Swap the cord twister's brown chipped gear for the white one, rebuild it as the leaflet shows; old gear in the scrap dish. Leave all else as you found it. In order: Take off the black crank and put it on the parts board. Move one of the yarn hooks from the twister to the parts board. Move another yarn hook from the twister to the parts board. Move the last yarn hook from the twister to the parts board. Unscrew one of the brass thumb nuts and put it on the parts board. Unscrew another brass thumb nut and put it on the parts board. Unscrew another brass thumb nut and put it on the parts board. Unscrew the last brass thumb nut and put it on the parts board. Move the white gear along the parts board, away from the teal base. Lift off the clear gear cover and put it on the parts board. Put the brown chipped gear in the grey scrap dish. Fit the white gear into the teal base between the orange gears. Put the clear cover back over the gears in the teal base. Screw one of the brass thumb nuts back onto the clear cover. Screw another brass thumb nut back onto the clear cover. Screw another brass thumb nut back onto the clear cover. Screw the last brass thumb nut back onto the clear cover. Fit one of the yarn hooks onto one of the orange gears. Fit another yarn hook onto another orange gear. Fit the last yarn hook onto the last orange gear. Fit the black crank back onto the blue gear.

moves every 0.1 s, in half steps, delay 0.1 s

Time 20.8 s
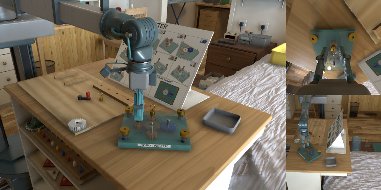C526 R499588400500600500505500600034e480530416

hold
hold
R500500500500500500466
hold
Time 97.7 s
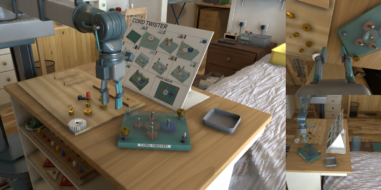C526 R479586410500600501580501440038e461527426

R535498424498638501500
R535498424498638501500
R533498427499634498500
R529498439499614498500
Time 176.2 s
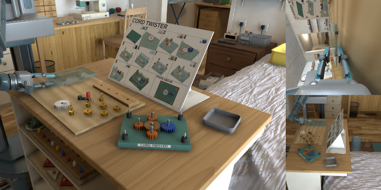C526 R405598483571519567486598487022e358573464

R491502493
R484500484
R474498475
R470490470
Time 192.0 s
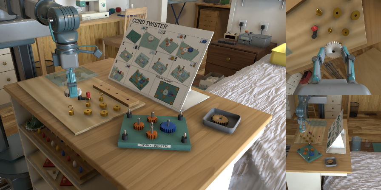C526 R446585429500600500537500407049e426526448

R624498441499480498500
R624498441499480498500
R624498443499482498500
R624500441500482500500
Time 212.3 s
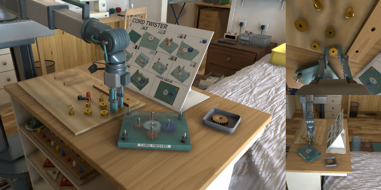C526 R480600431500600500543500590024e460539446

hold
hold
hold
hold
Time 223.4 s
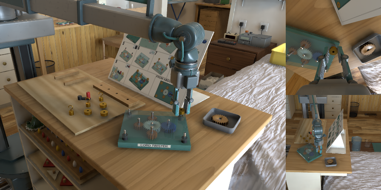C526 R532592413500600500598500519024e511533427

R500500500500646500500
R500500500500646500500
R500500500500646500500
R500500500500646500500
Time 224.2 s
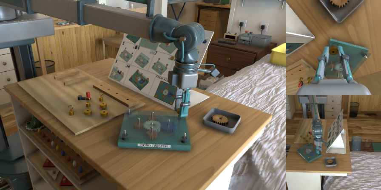C526 R532592413500600500530500405030e512533427

R500500500500360500500
R500500500500356500500
R500500500500354500500
R500500500500354500500
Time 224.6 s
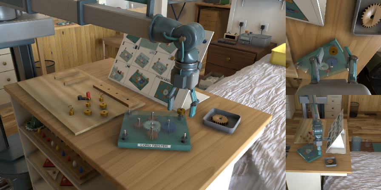C526 R532592413500600500591500458060e512533427

R500500500500354500500
R500500500500354500500
R500500500500354500500
R500500500500354500500
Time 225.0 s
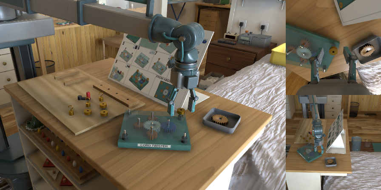C526 R532592413500600500589500545060e511533427

R500500500500356500500
R500500500500356500500
R500500500500354500500
R500500500500354500500
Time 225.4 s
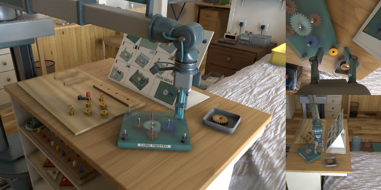C526 R532592413500600500521500598060e511533427

R500500500500354500500
R500500500500354500500
R500500500500354500500
R500500500500354500500
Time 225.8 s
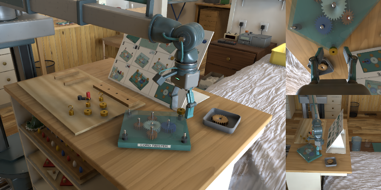C526 R532592413500600500436500577060e511533427

R500500500500356500500
R500500500500356500500
R500500500500354500460
R501500502500354500460
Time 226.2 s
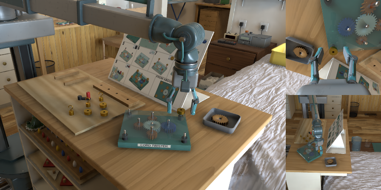C526 R532592413500600501400500499060e512533426

R501500502500362500460
R500500500500404500460
R500500500500452500460
R500500500500486500463
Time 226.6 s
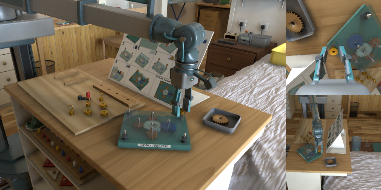C526 R532592413499600500426500432030e512533427

hold
hold
hold
R500500500
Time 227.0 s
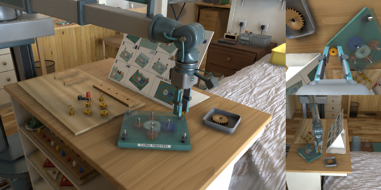C526 R532592413499600500428500430024e512533427

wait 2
R500500500500550500500
R500500500500600500500
R500500500500634500500
R500500500500642500500
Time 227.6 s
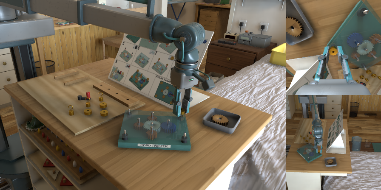C526 R532592413499600500413500451024e512533427

R500500500500644500500
R500500500498646501504
R500500500498646501500
R500500500500646500500
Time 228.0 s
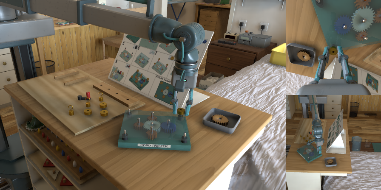C526 R532592413500600501407500536024e512533426

R500500500500646500500
R500500500500646500500
R500500500500646500500
R500500500500646500500
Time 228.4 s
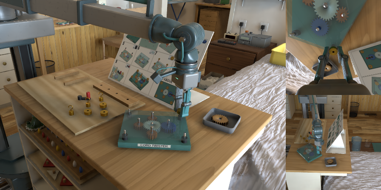C526 R532592413500600500470500595024e511533427

R500498500500646500500
R500498500500646500500
R500498500500646500500
R500498500500644500500
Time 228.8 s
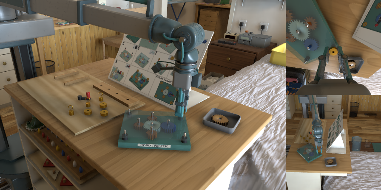C526 R532592413500600500556500583023e511533427

R500498500500644500500
R500498500500646500500
R500498500500646500500
R500498500500646500500
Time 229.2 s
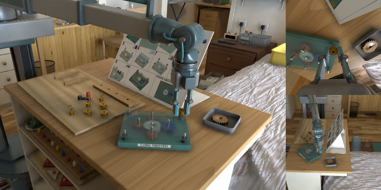C526 R532592413500600500600500508023e511533427

R500498500500646500500
R500498500500646500500
R500498500500646500500
R500498500500630500537
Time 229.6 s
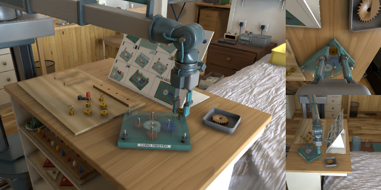C526 R532592413500600500569500427023e511533427

R500498500500546500500
R500498500500452500500
R500498500500386500500
R500500500500362500500
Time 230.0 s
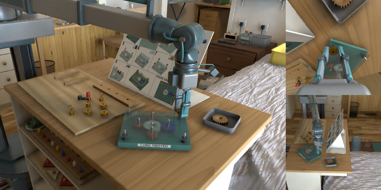C526 R532592413500600500537500407031e511533427

R500502500500356500500
R500500500500354500500
R500500500500354500500
R500500500500354500500
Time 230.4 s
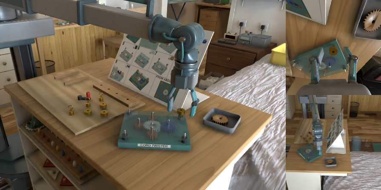C526 R532592413500600500591500458060e511533427

R500500500500354500500
R500500500500354500500
R500500500500354500500
R500500500500354500500
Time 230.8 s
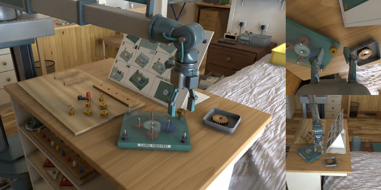C526 R532592413500600500584500554060e511533427

R500500500500354500500
R500500500500354500500
R500500500500356500500
R500500500500356500500
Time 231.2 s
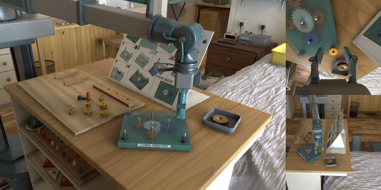C526 R532592413500600500510500600060e511533427

R500500500500354500500
R500500500500354500500
R500500500500354500500
R501500502500354500500
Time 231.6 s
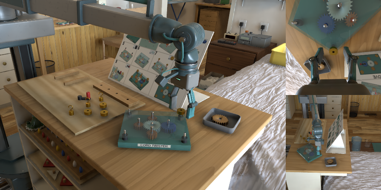C526 R532592413500600501428500570060e512533426

R501500502500354500500
R500500500500354500460
R500500500500356500460
R500500500500364500460
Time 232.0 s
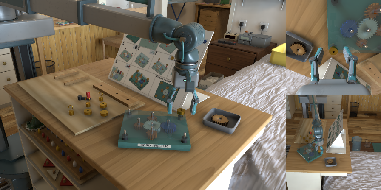C526 R533592413500600500401500487060e512533427

R500500500500404500460
R500500500500450500460
hold
hold
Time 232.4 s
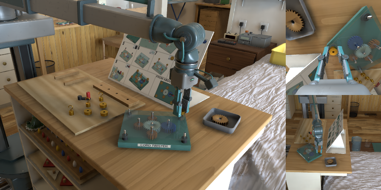C526 R532592413499600500428499431025e512533427

hold
hold
hold
R500500500500550500500
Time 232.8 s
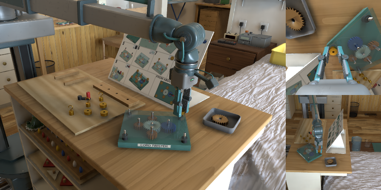C526 R532592413499600500429499430024e512533427

R500500500500600500500
R500500500500636500500
R500500500500644500500
R500500500500646500500
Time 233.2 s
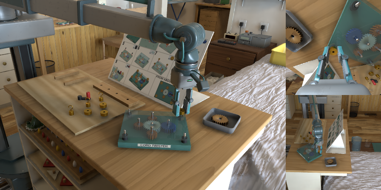C526 R532592413499600500405499470024e512533427

R500500500500646500504
R500500500500646500500
R500500500500646500500
R500500500498646501500
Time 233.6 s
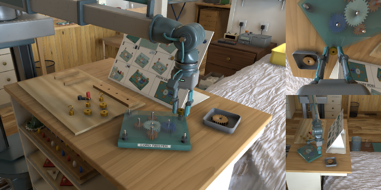C526 R532592413500600501417499556024e512533426

R500500500498646501500
R500500500498644501500
R500500500500644500500
R500500500500646500500
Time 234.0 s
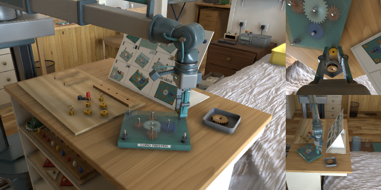C526 R532592413500600500492500600024e512533427

R500500500500646500500
R500500500500646500500
R500500500500646500500
R500500500500646500500
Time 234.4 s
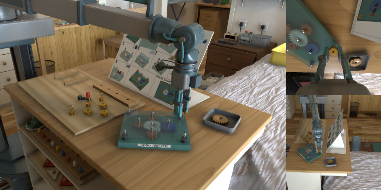C526 R532592413500600500573500569024e512533427

R500500500500646500500
R500500500500646500500
R500500500501646502500
R500500500501646502500
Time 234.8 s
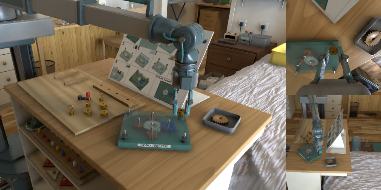C526 R532592413500600500599500486024e511533427

R500500500501646502500
R500500500498646501500
R500500500498630501535
R500500500500546500500
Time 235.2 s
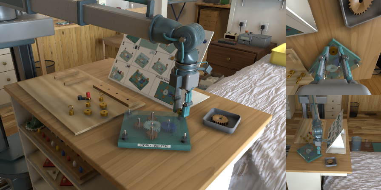C526 R532592413500600500550500414024e512533427

R500500500500452500500
R500500500500384500500
R500498500500360500500
R500500500500356500500
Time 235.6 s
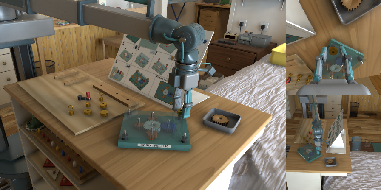C526 R532592413500600500555500416044e512533427

R500500500500356500500
R500500500500354500500
R500500500500354500500
R500500500500354500500
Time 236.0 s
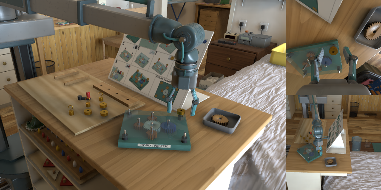C526 R532592413500600500600500490060e512533427

R500500500500354500500
R500500500500354500500
R500500500500354500500
R500500500500354500500
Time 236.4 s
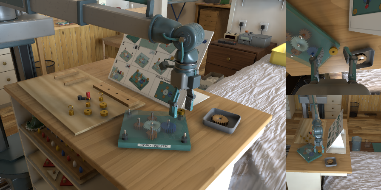C526 R532592413500600500570500572060e511533427

R500500500500356500500
R500500500500356500500
R500500500501354502500
R500500500501354502500
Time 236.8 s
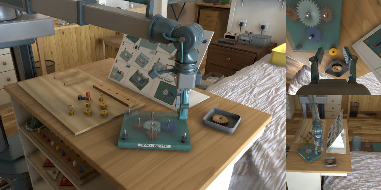C526 R532592413500600500488500599060e511533427

R500500500500354500500
R500500500500354500500
R500498500500354500500
R500500500500354500500
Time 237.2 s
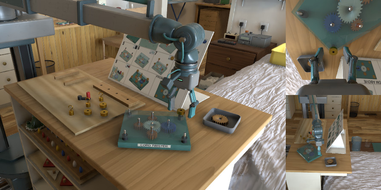C526 R532592413500600500415500552060e512533427

R501500502502356499460
R500500500502356499460
R500500500500364500460
R500500500500404500460
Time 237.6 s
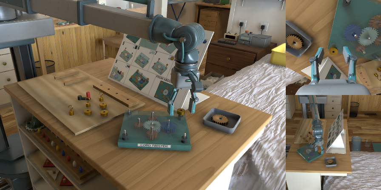C526 R532592413500600501406500466054e512533427

R500500500500450500460
R500500500500484500470
hold
hold
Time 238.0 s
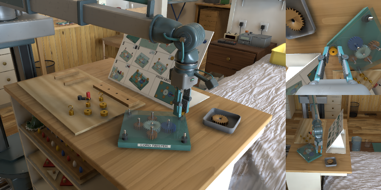C526 R532592413499600500429500430024e512533427

hold
hold
R500500500500550500500
R500500500500600500500
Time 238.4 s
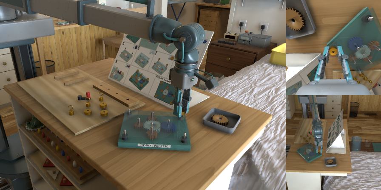C526 R532592413500600500429500430024e512533427

R500500500500632500500
R500500500500642500500
R500500500500644500500
R500500500500644500500
